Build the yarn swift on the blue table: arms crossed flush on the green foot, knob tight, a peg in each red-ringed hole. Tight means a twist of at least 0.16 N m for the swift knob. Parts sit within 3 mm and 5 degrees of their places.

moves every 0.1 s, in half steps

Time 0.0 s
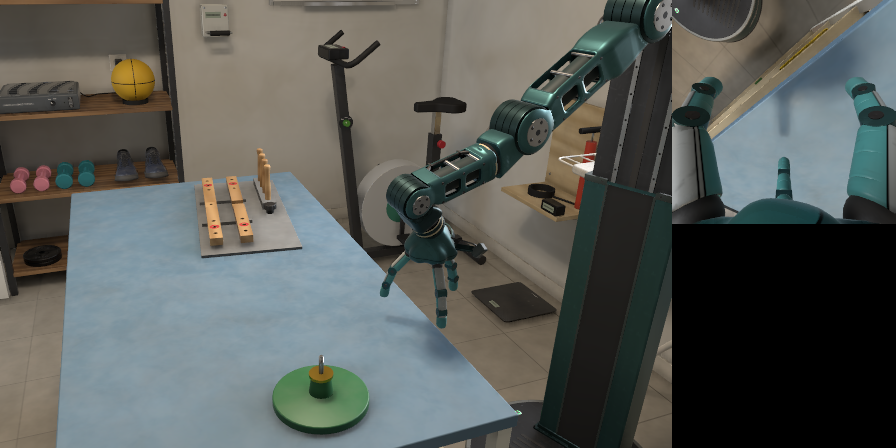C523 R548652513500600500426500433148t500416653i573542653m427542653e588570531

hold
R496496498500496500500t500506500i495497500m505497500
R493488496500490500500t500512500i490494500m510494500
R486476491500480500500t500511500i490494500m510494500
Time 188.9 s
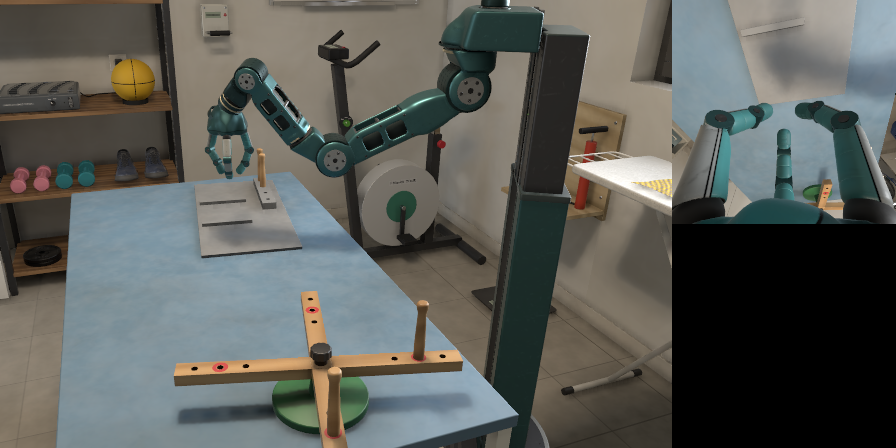C523 R437618606500600500590500457032t500476652i521512653m479512652e500606602

R480502610500514500500
R488502613501516501500
R501506612501516501500
R509506612501516501500
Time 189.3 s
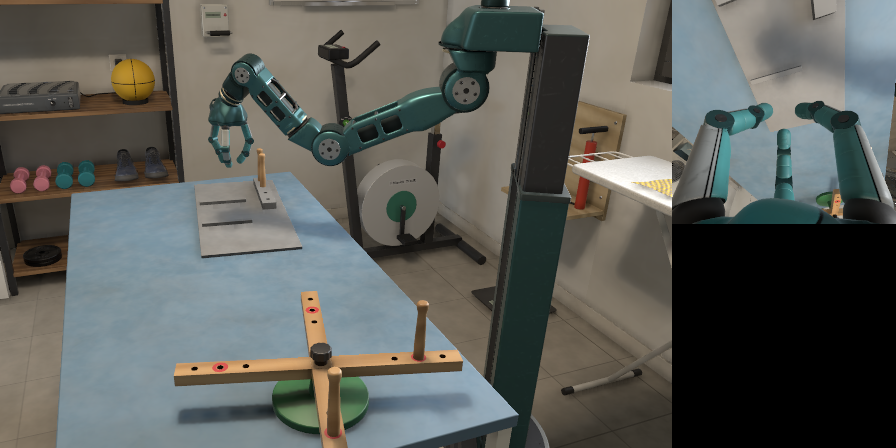C523 R434618630500600500585500447032t500476652i521512653m479512652e499604616

R517508611500516500500
R521510610500516500500
R522510611500516500500
R522508611501516501500
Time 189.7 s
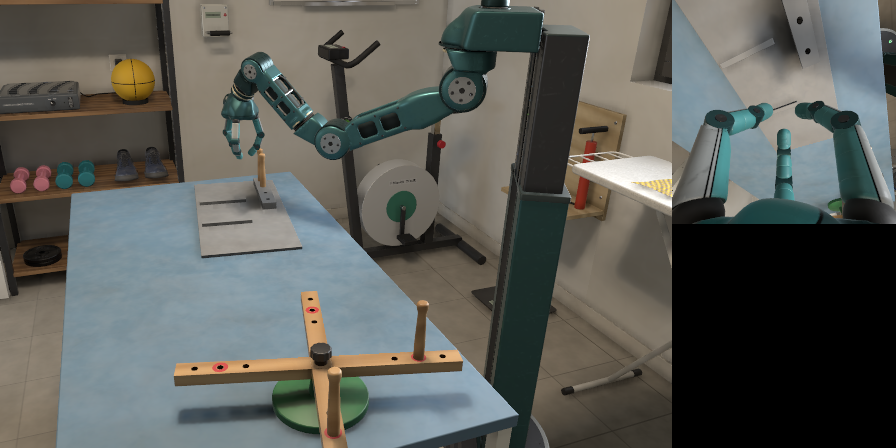C523 R438621654500600500578499437032t500476652i521512653m479512652e501604629

R521506610501516501500
R521508610500514500500
R521508610500514500500
R521508607501514501500
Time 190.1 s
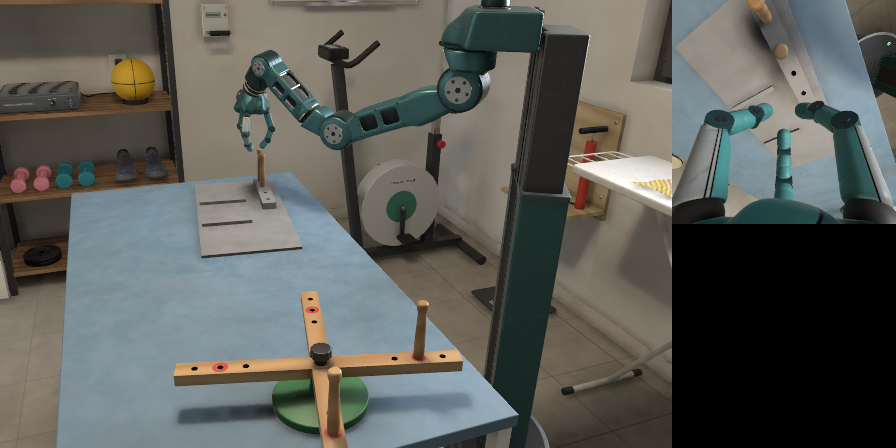C523 R443622678500600499570499429032t500476652i521512653m479512652e504601642

R517512585501512501500
R514516561501508501500
R506518533
R501516513
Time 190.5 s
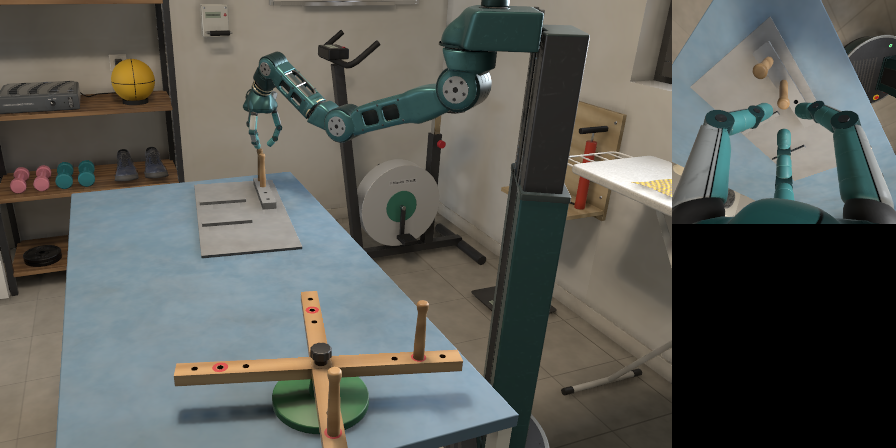C523 R446625692500600500566500425032t500476652i521512653m479512652e507599649

R500512503
R500506500
hold
hold
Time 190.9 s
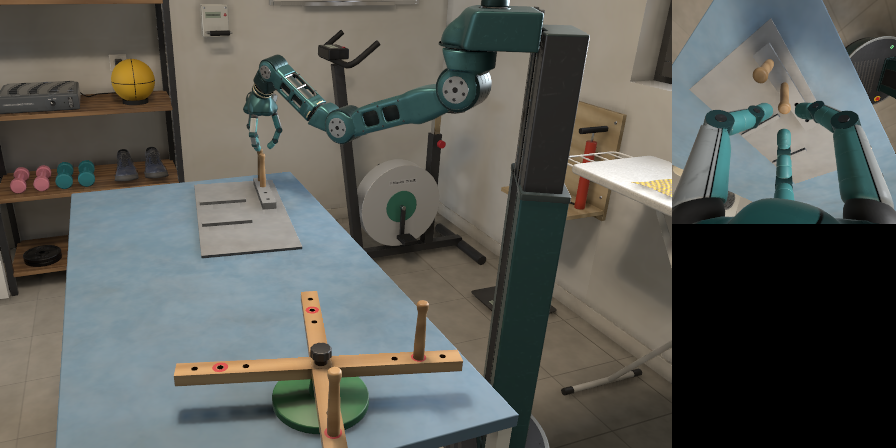C523 R446627692499600500566500425032t500476652i521512653m479512652e508600649

hold
R500506497
R500514500
R500526500
R501534501
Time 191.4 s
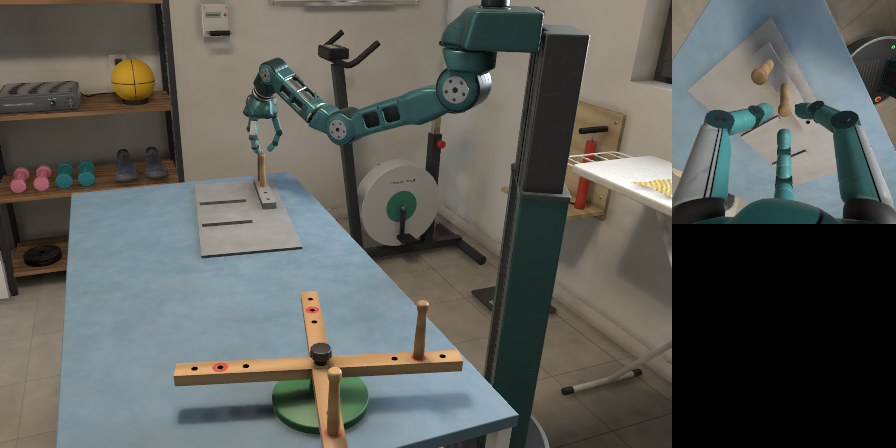C523 R446630692499600500566500425032t500476652i521512653m479512652e508602649

R501540501
R500540500500502500500
R500530500
R501518499t500503500i497498500m502499500
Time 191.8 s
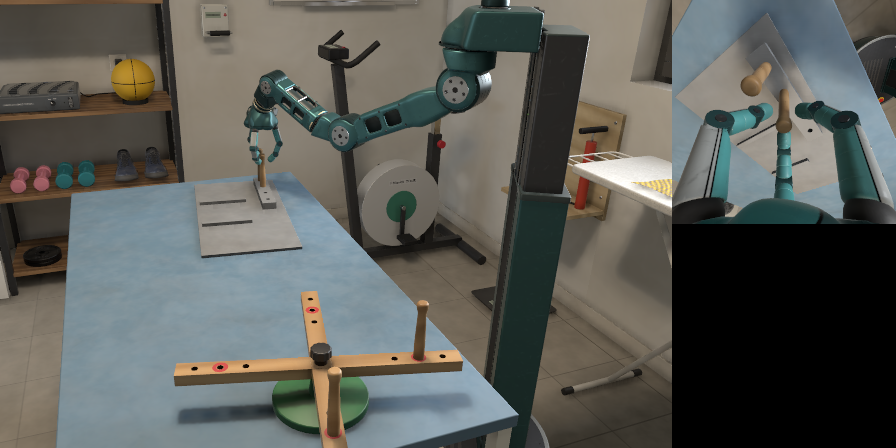C523 R446638692500600500565500424032t500476652i521512653m479512652e510605648

R500508500t500508500i492495500m507496500
R500502500t500512500i489494500m510494500
Rt500507500i495497499m506497500
Rt500507497i490494495m510494495
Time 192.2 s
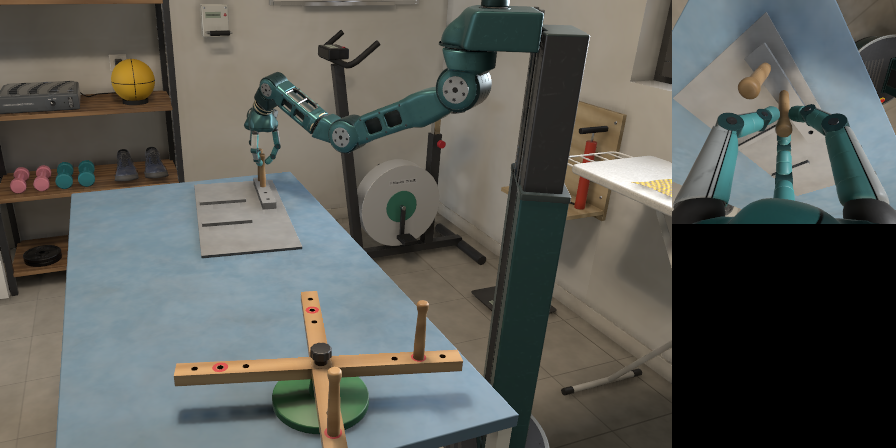C523 R446639692500600500565500424013t500486653i513507653m486508653e510606648

Rt500515492i480489487m519489488
Rt500521488i474485482m526485482
Rt500523486i472484478m528484479
Ri472484478m528484478
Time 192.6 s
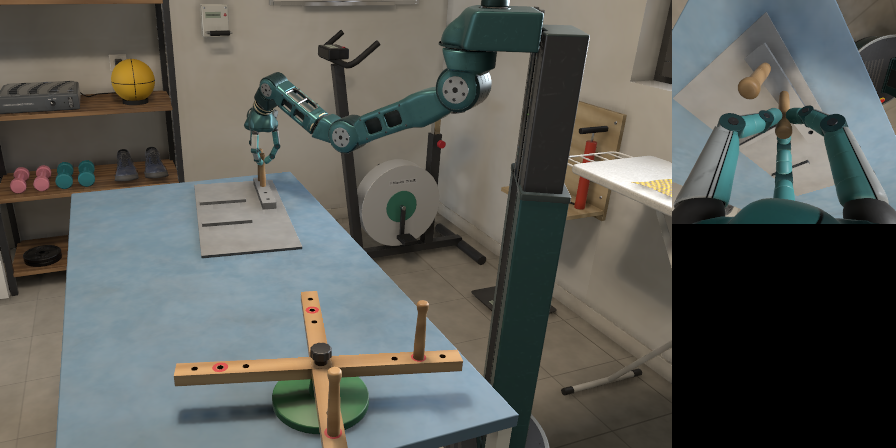C523 R446639692500600500565500424008t500488651i510506651m489507651e510606647

R500498500i472484479m528484479
R500486500i473484479
R500468500t500521487
R499442496
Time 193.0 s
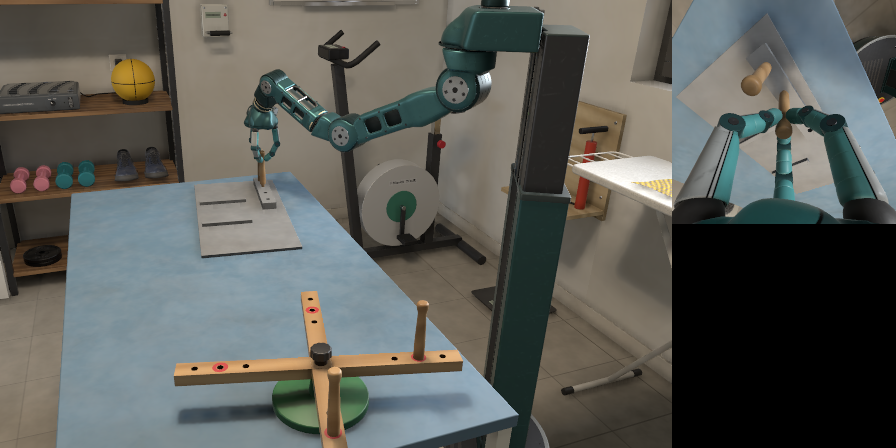C523 R446636692499600500565501424008t500488651i510506651m489507651e509605648

R496426484499498499500
R487444449499492499500
R477472412500486500500
R472490392501482499500i473485480m527484480
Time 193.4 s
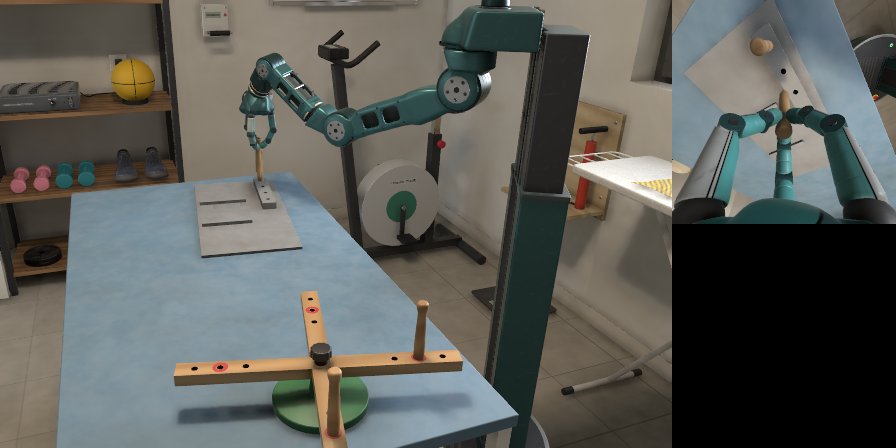C523 R443625682499600500569500428008t500488651i510506651m489507651e506602644

R472492392501482499500
R473494393499482499500
R475494395497482500500
R475494395500482500500
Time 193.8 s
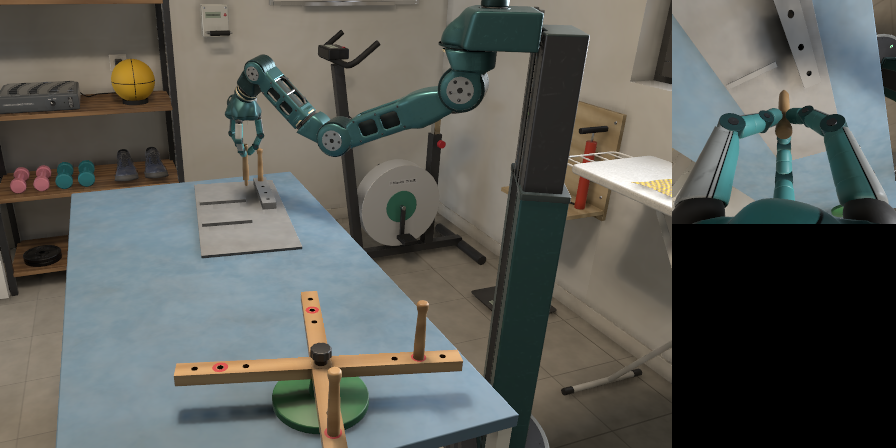C523 R437623659500600500579500438008t500488651i510506651m489507651e502604632

R478494392500482500500
R485494391499482499500
R492496389499480499500
R500496390500480500500
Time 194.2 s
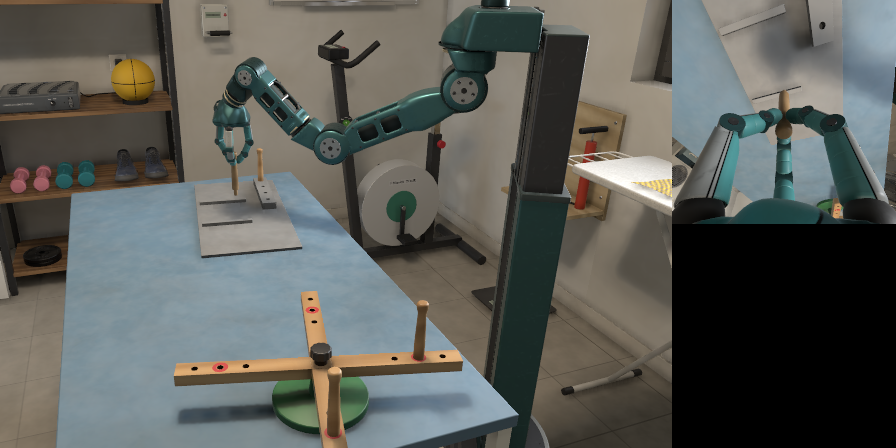C523 R434622636500600500586500450008t500488651i510506651m489507651e500605619

R509496393499482501500
R516498392499482501500
R523500393499482499500
R524500395499482499500
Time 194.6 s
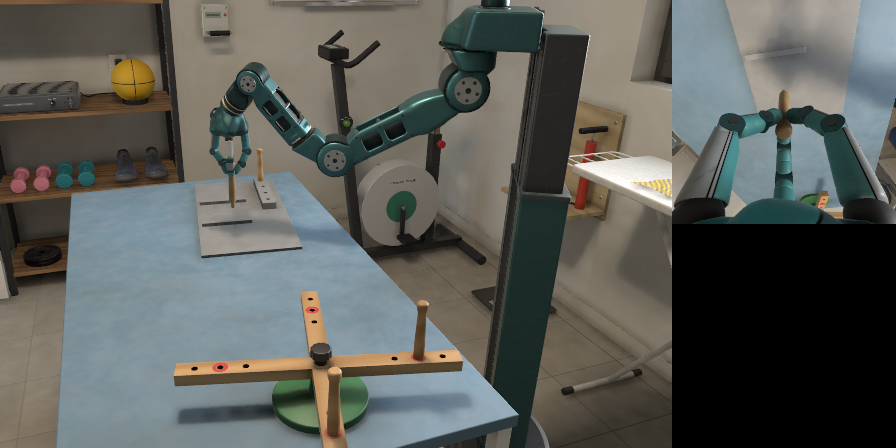C523 R437621612500600500592501462008t500488651i510506651m489507651e501609607

R526500393499482499500
R526500393500480500500
R526500393500480500500
R526500393499480499500
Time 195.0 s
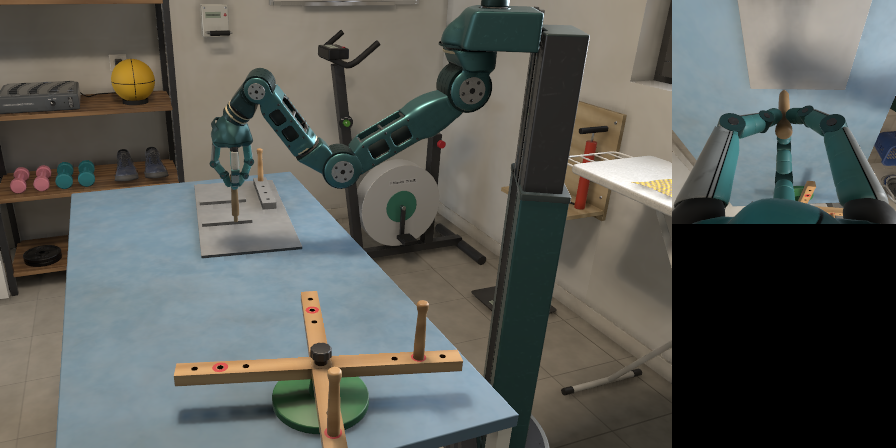C523 R442622589499600500597501476008t500488651i510506651m489507651e504612594

R526500393499480499500
R524500395500480500500
R524500395500480500500
R526498393500480500500
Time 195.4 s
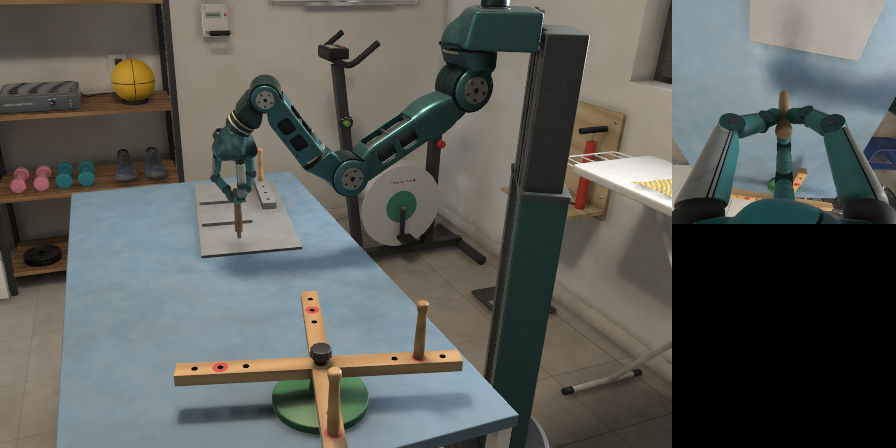C523 R447622566500600501600500490008t500488651i510506651m489507651e508611581

R529500393499480499500
R531500396499480499500
R533498398499482501500
R540496399499482501500
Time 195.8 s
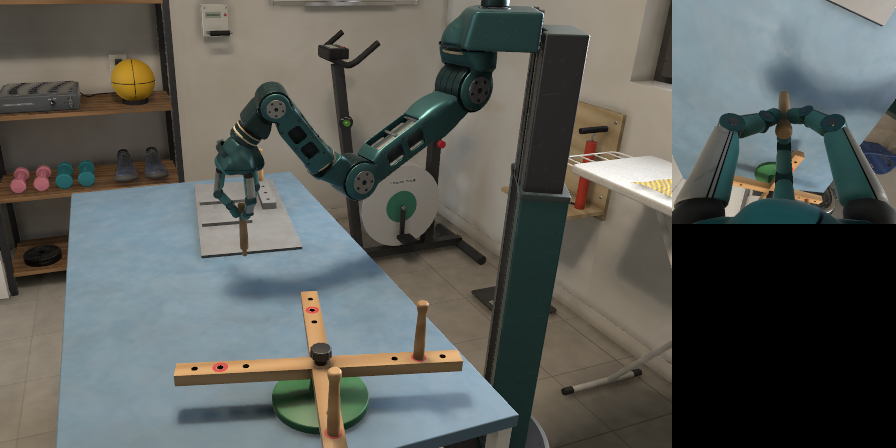C523 R454621543500600500600500505008t500488651i510506651m489507651e512609569

R549496404500480500500
R558494407500480500500
R563494410499480499500
R568494414499480499500i474485481m526484480
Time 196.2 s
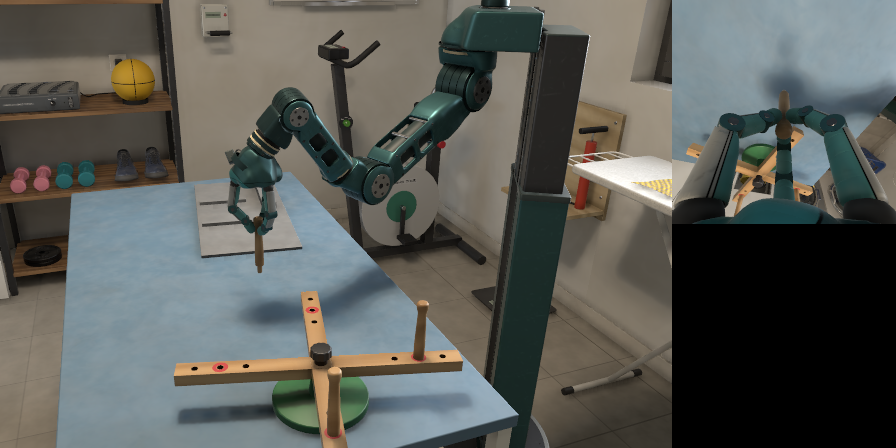C523 R466621523500600501598500520008t500488651i510506651m489507651e519608559

R570492417499480501500
R572492419499480501500
R573492417499482499500
R573494420499482499500
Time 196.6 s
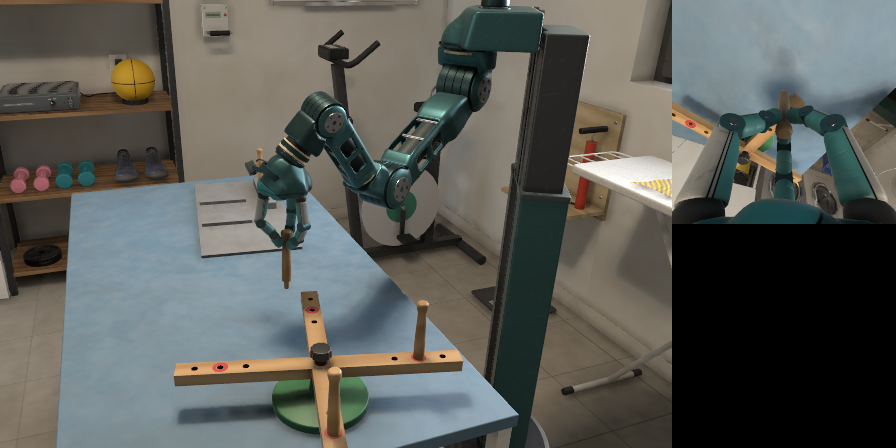C523 R481619505500600500594500534008t500488651i510506651m489507651e528606549

R567494426500482500500
R553498442500486500500
R538504459500490500500
R520510478
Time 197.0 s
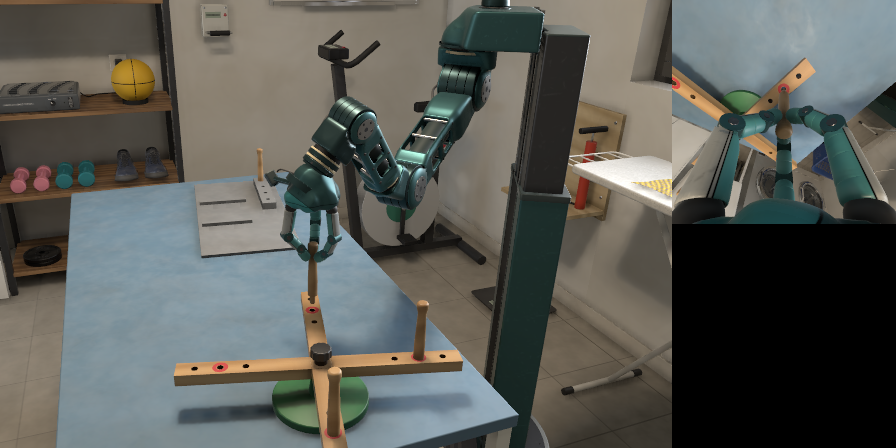C523 R493619492500600501590500544008t500488651i510506651m489507651e535604543

R506512492499498499500
R499510499
Rm526484480
Rm526484480
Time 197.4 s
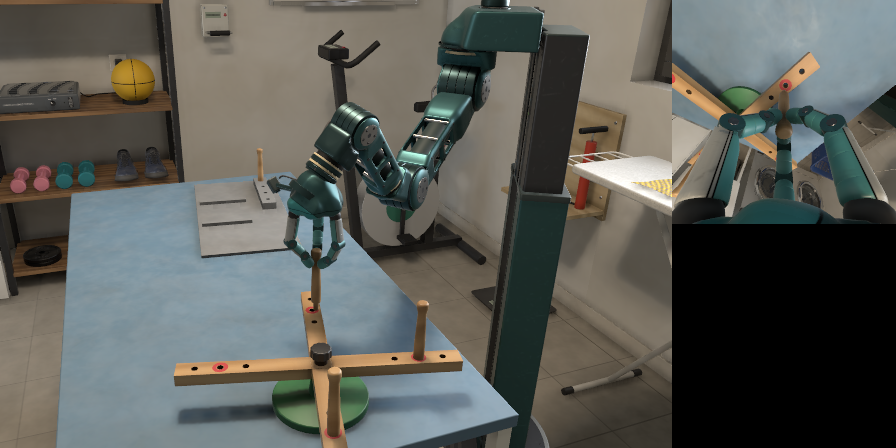C523 R494621491500600500590500544008t500488651i510506651m489507651e536604543

R501500501m526483480
Rm526483480
Rm526483480
Rm526483480
Rm526483480
Rm526483480
R497500503m526483480
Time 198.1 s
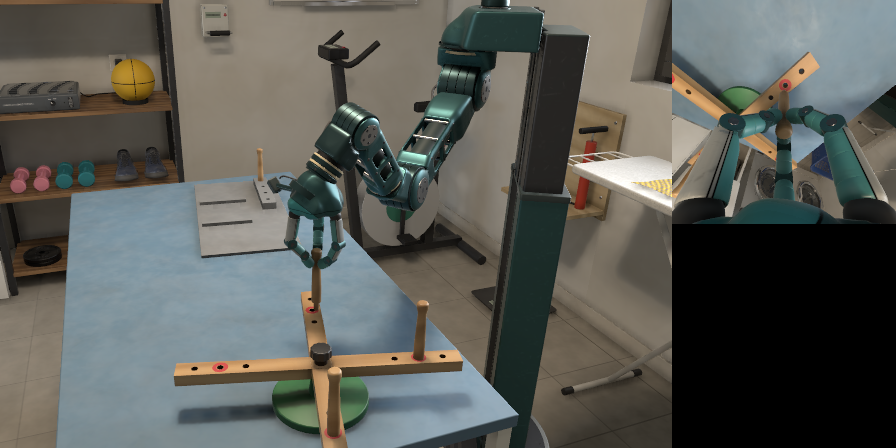C523 R494621491500600500590500544008t500488651i510506651m489507651e536605543

R493502507m526483480
R493504510m526483480
R493504510m526483480
R494502508m526483480
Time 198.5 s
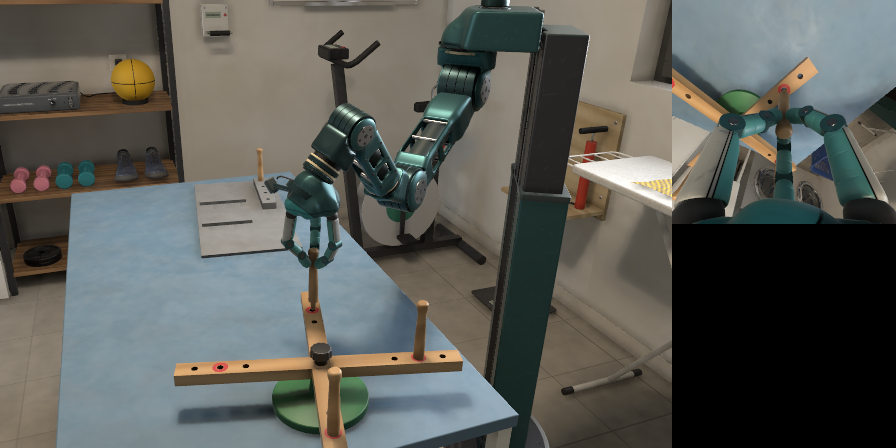C523 R492622493500600500590500544008t500488651i510506651m489507651e535606544

R497502503m526483480
R499506501m526483480
R500510500m526483480
R500510500m526483480
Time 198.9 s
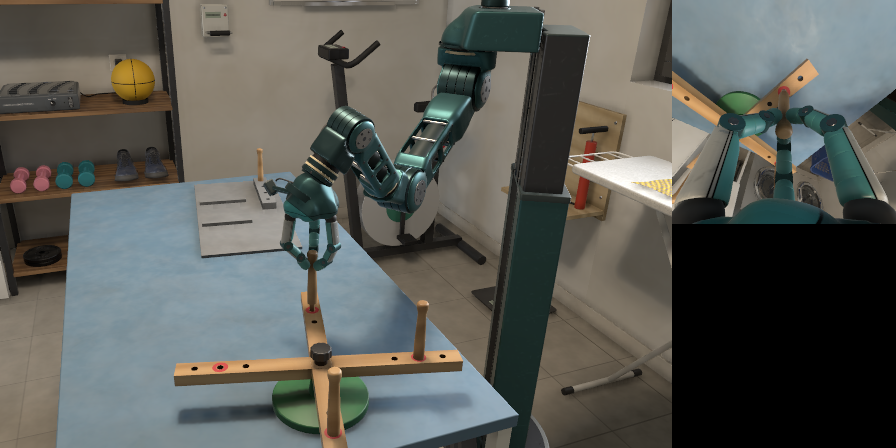C523 R492623493500600500590500544008t500488651i510506651m489507651e535606544

R500510500m526483480
R501512501m526483480
R501512501i475485481m526483480
R500512500m526483480
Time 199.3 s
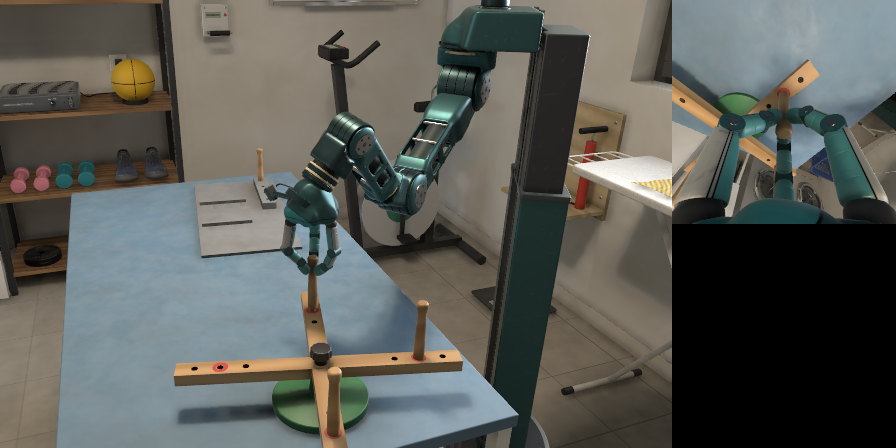C523 R492626493500600500590500544008t500488651i510506651m489507651e535608545

R500510500m526483480
R500510500m526483480
Rm526483480
Rm526483480
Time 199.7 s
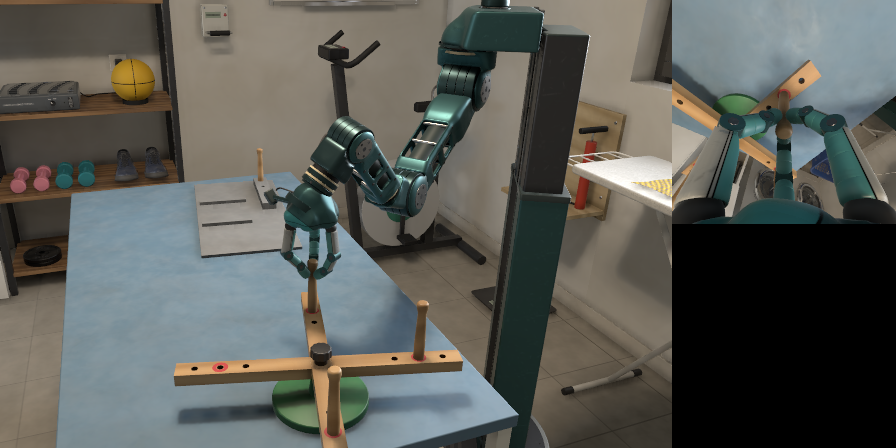C523 R492627493500600500590500544008t500488651i510506651m489507651e536609546

Rm526483480
Rm526483480
Rm526483480
R507500502m526483480
R516500502m526483480
R527502502501498501500m526483480
R540500501m526483480
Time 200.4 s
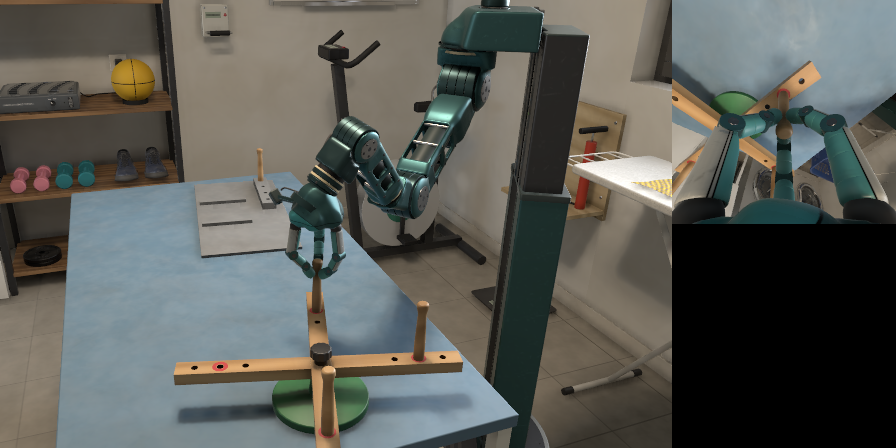C523 R495627493500600500589500545008t500488651i510506651m489507651e538610546

R552500497500498500500m526483480
R560500493500496500500i474485481m526483480
R567500486500494500500m526483480
R570500481500494500500m526483480
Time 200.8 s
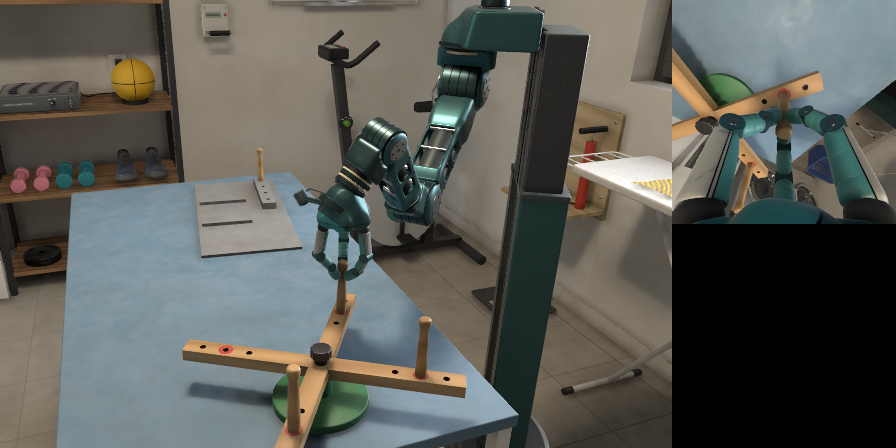C523 R507627492499600500588501547008t500488651i510506651m489507651e545614544

R570502472501494499500m526483480
R565500466501494499500m526483480
R558500462500494500500m526483480
R549500462499494499500m526483480
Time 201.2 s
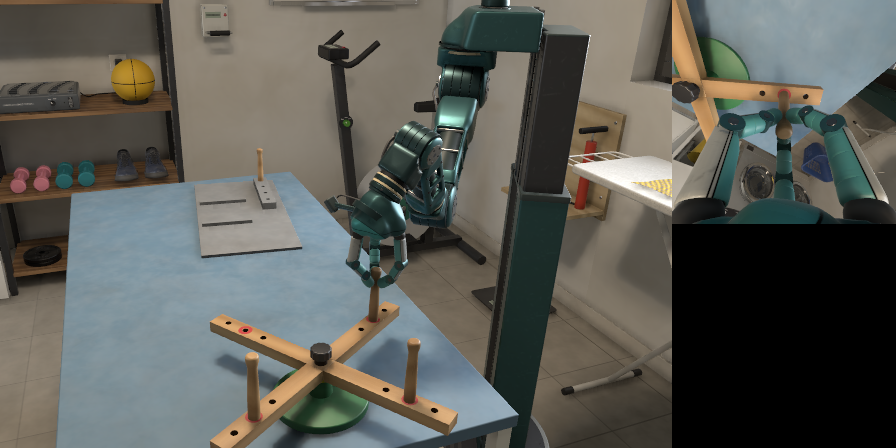C523 R521627485499600500586501551008t500488651i510506651m489507651e553613541

R541500464499494499500m526483480
R531500468m526483480
R520500478m526483480
R510500488m526483480
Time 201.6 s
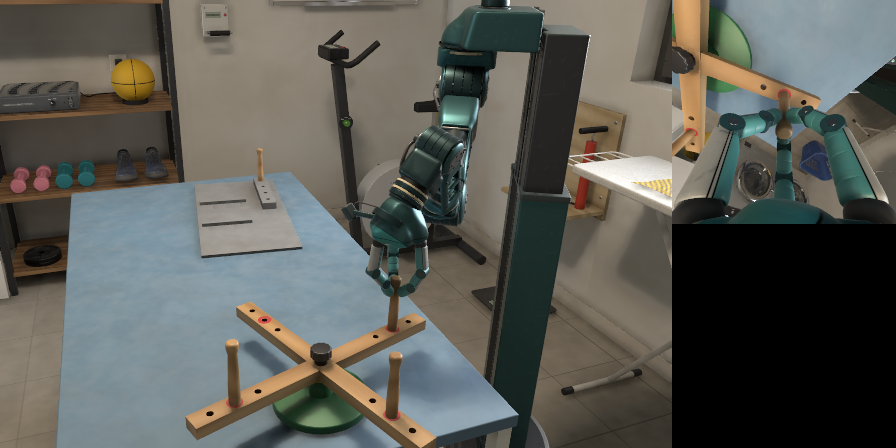C523 R528627479500600500585500553008t500488651i510506651m489507651e557611538

R503500494m526483480
R501500499m526483480
Rm526483480
Rm526483480
Rt500516491i480488487m520486486
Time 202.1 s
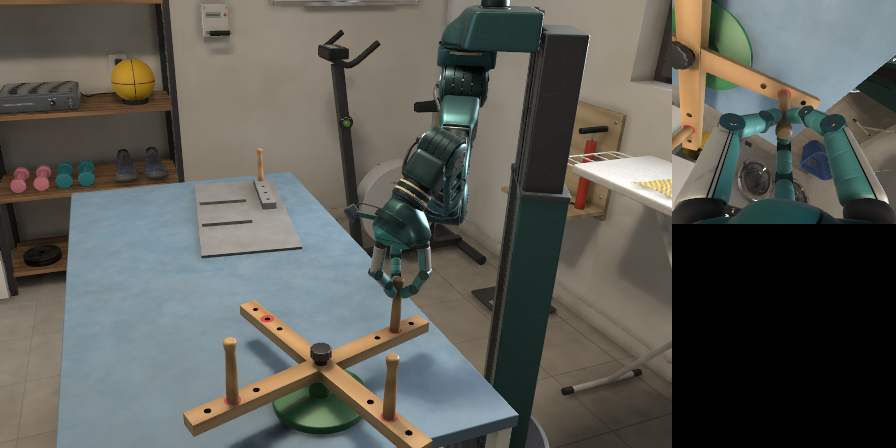C523 R529627478500600500585500553008t500488651i510506651m489507651e557610538

R500500500500498500500t500506497i493496496m507495496
Rt500499500i501500500m499500500
Rt500499500
Rt500498500i501501500m499501500
Rt500498500i501501500m499501500
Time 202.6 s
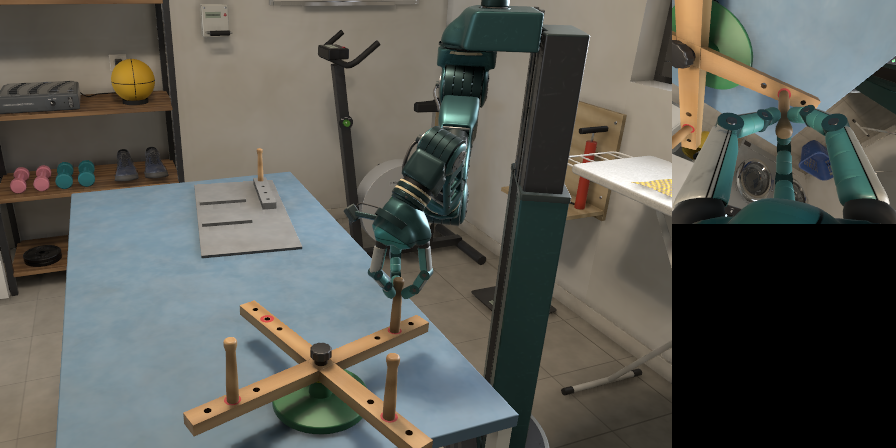C523 R529627478500600500584500554013t500486652i512507652m487508652e557610538

Rt500494500i506503500m495503500
Rt500491500i509505500m492504500
Rm494504500
Rt500495501
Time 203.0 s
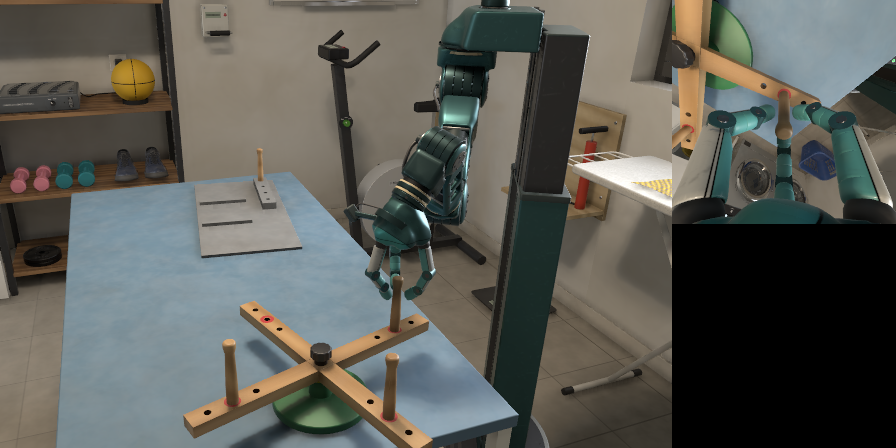C523 R529627478500600500584500554028t500478652i519511652m480511652e557611538

Rm499501501
R500498500
R500486500
R499468501
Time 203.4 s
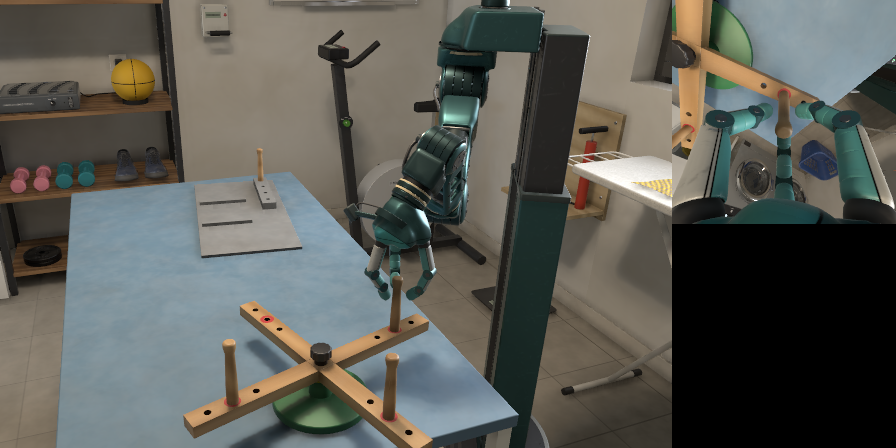C523 R529626478500600500584500554032t500476653i521512652m479512653e557610537

R499440501
R491424508500502500500
R461444529500508500500
R429480550501514499500
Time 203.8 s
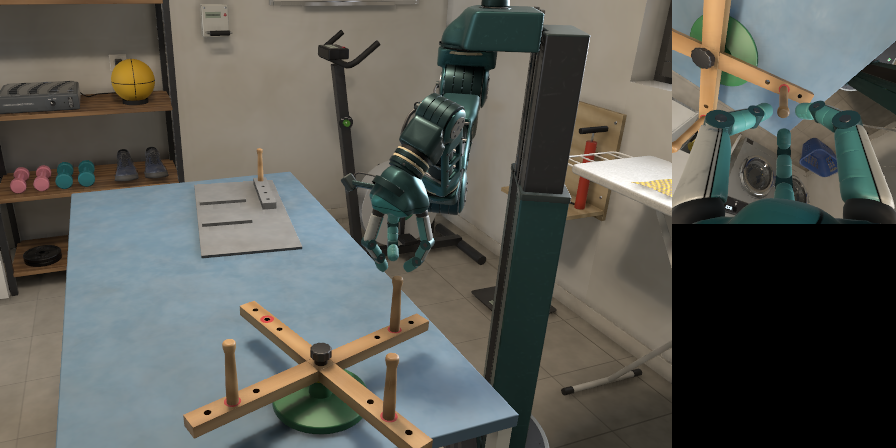C523 R526614480499600499585501552032t500476653i521512652m479512653e554603534

R410502562501518499500
R408508565500520500500
R410510565500518500500
R413508565501518501500
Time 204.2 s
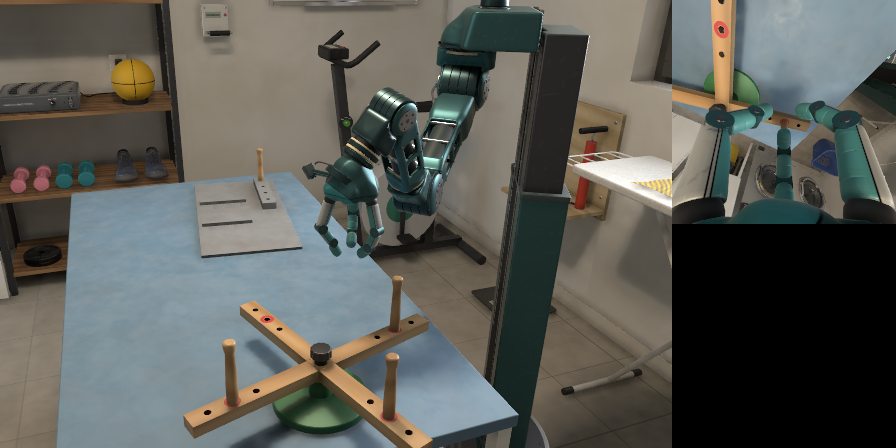C523 R506615494500600499592500540032t500476653i521512652m479512653e542606541

R412508564501520501500
R410508565500520500500
R410508565500518500500
R412508567501518501500
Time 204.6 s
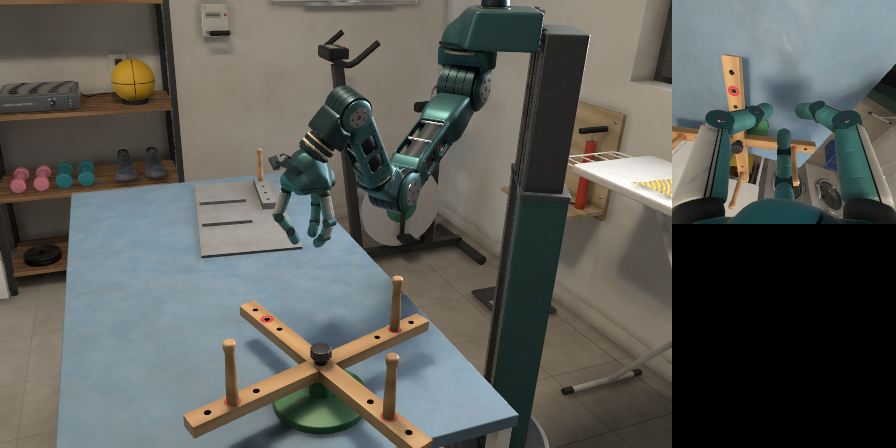C523 R487616508500600500596500527032t500476653i521512652m479512653e531608548

R417506573501520501500
R424504577500520500500
R431504584500518500500
R439504590500518500500
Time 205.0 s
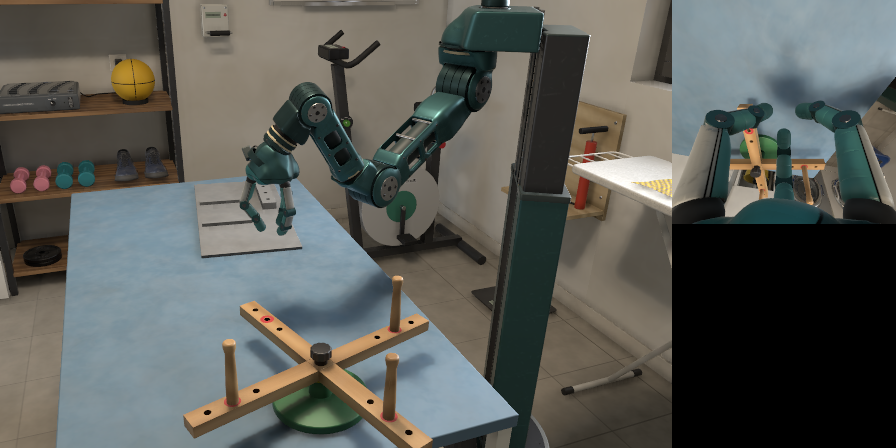C523 R471618524500600500599500513032t500476653i521512652m479512653e521608557

R448502596500518500500
R453500599501518501500
R459500602501518501500
R460500604500518500500
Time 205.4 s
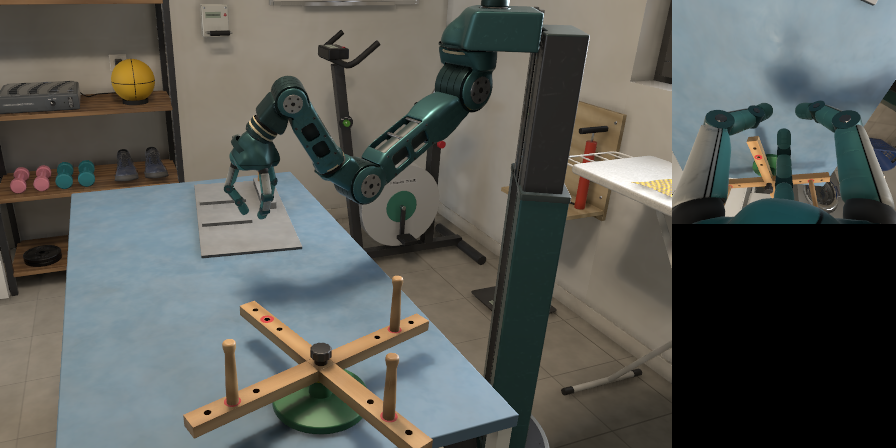C523 R460618546500600500600500499032t500476653i521512652m479512653e514611569

R460500604500518500500
R460500604500520500500
R462500602501520501500
R462500602503518500500
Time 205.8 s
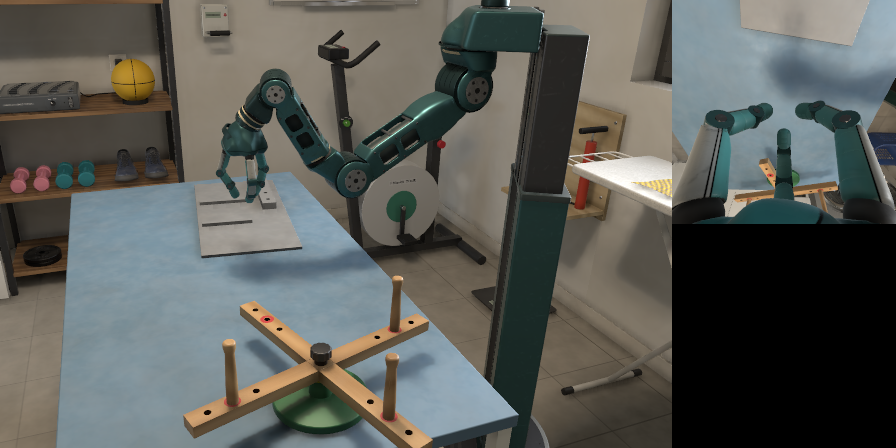C523 R452618568500600500599500485032t500476653i521512652m479512653e508612581

R462500602501518499500
R460500604500518500500
R459500602501518501500
R459498602501518501500
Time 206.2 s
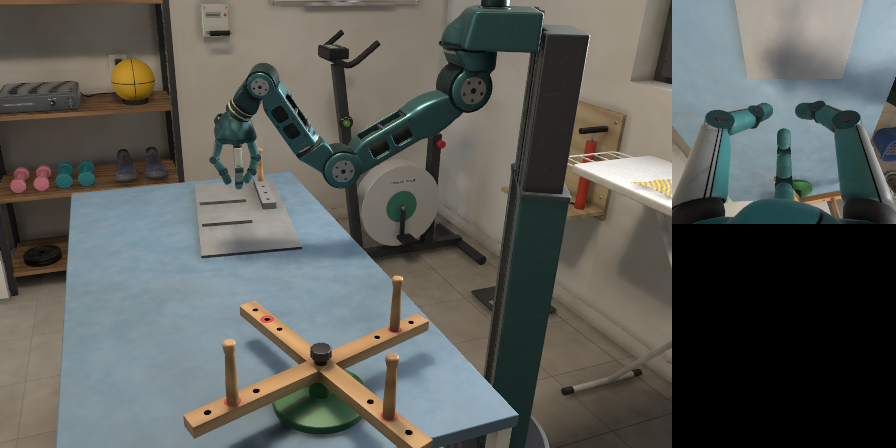C523 R443618590500600500596500472032t500476653i521512652m479512653e503610594

R462498602500518500500
R462500602500516500500
R460500604501516501500
R463500604501516501500
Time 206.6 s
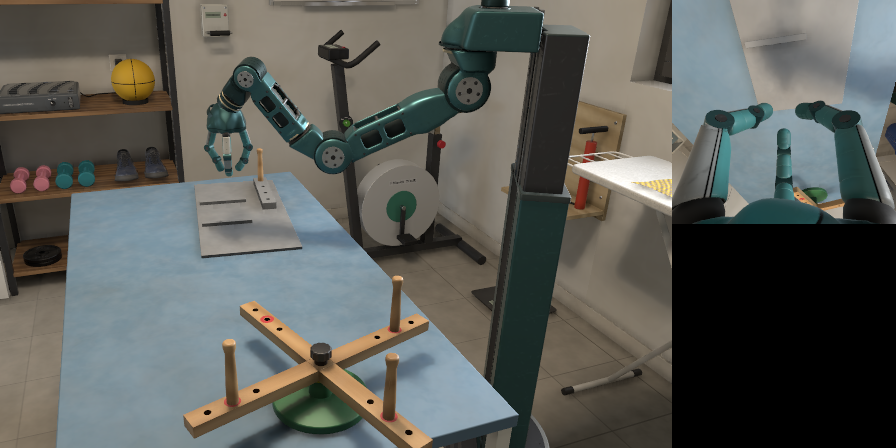C523 R435618612501600500592499460032t500476653i521512652m479512653e499605606

R469500604500516503500
R476502608500516503500
R486502610501516501500
R495504609500514500500
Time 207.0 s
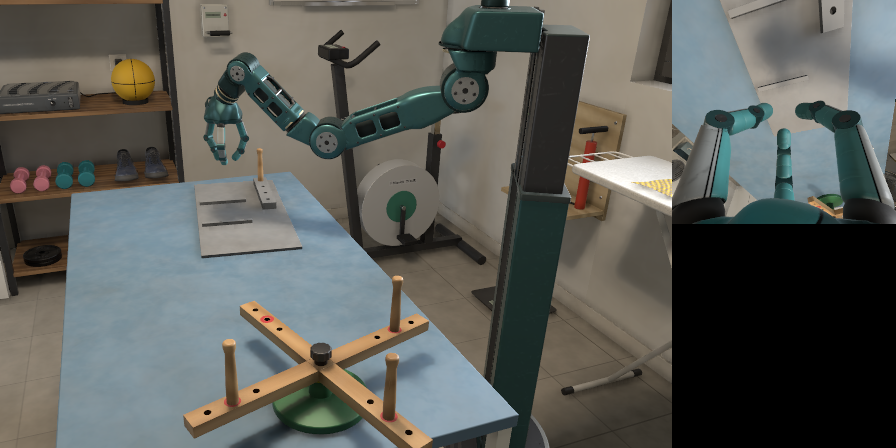C523 R429619635500600500586500449032t500476653i521512652m479512653e497600619

R505504608500514500500
R512506609501516501500
R518508607501516501500
R524508607500516500500
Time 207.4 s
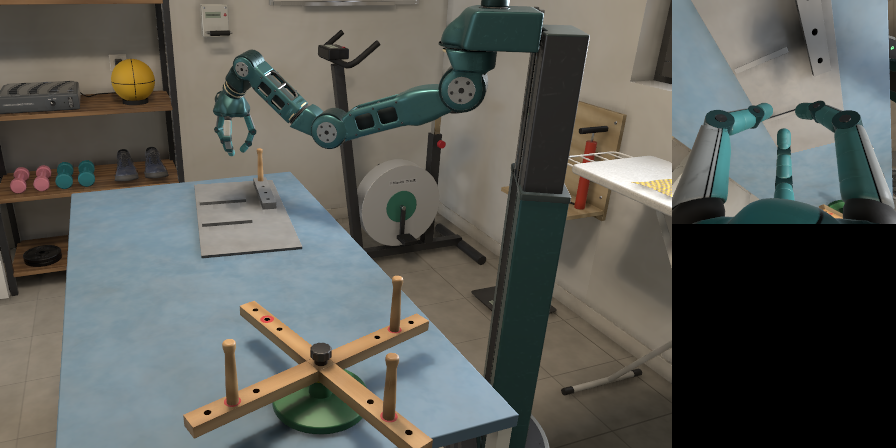C523 R432620659500600500580500440032t500476653i521512652m479512653e499598632

R524508607500516500500
R524508607501516501500
R524508607501516501500
R524506607501514501500
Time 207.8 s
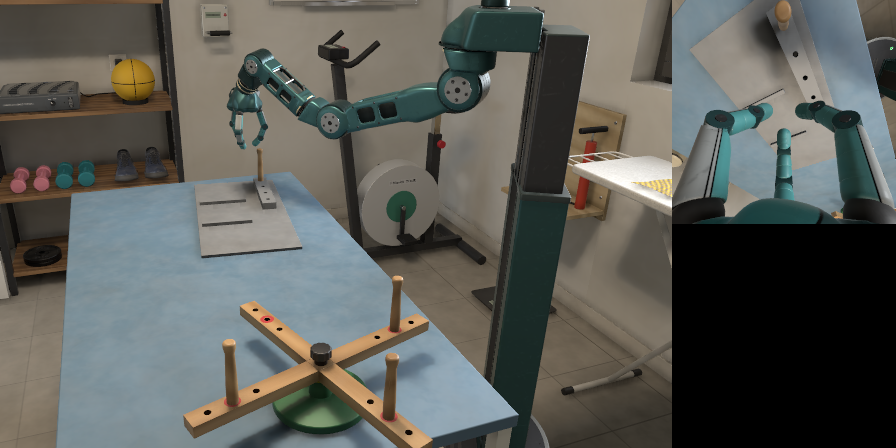C523 R437622682500600500572500431032t500476653i521512652m479512653e502594644

R522508605500514500500
R521508598500514500500
R516512575501510501500
R510518551501506501500
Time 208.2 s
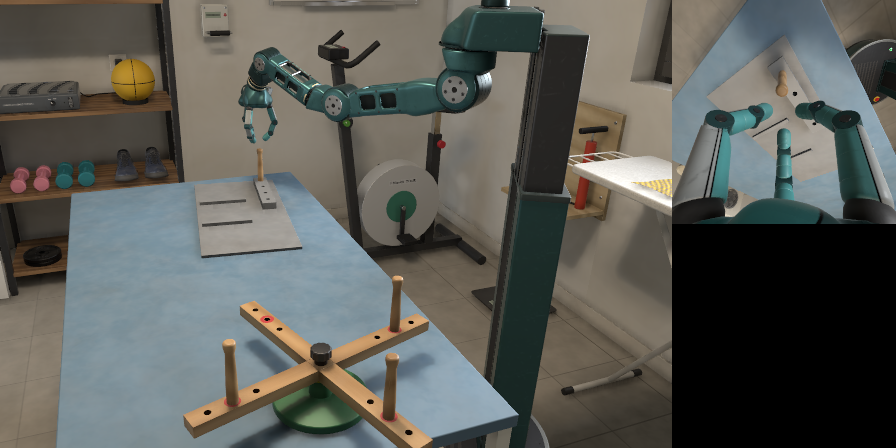C523 R441624702500600499565499424032t500476653i521512652m479512653e506586654

R505518526
R501512510503502500500
R500510500
R499506499
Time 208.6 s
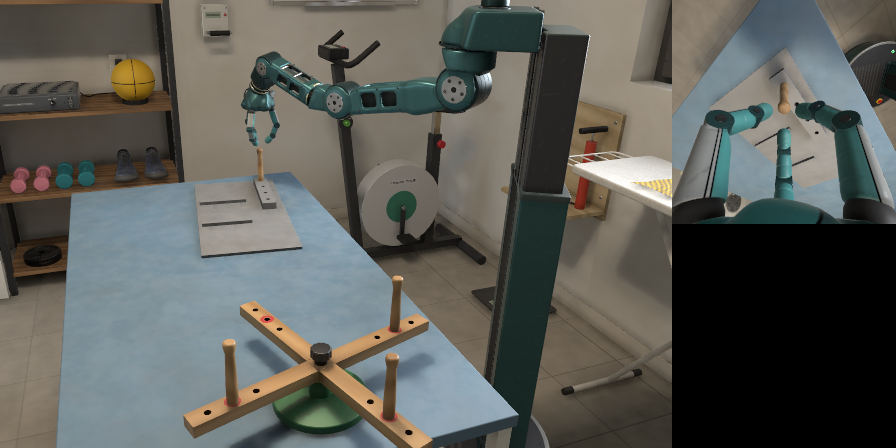C523 R442627706500600500564500423032t500476653i521512652m479512653e506585656

hold
hold
hold
R500506500
R500514500
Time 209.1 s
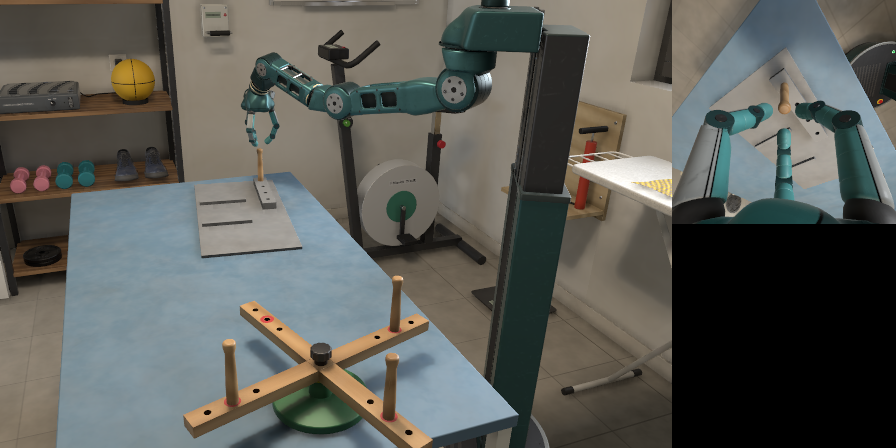C523 R442628706500600500564500423032t500476653i521512652m479512653e506586656

R500524500
R501534501
R501540501
R501538501
